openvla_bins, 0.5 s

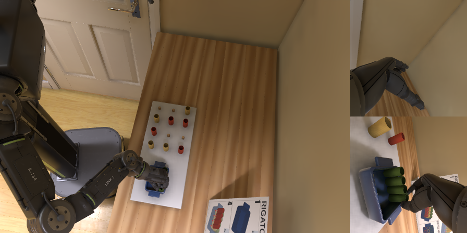R -52 264 1086, 13 81 57, 97 -23 10, 9, tips 13 24 105, 13 56 106, 6 37 57, -8 35 50, -18 34 45. L -48 -372 870, 79 61 12, -46 70 -54, 81, tips 13 10 103, 18 -89 104, 3 -89 105, -11 -90 102, -24 -88 86. Camera 1165, 2 -42 -91

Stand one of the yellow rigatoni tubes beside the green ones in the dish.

128 118 119 128 125 123 77 128 118 128 128 137 128 128 128 130 128 128 130 127 127 130 128 128 128 128 128 128 255 128 128 128 128 128 128 128 128 128 128 128 128 128 128 128
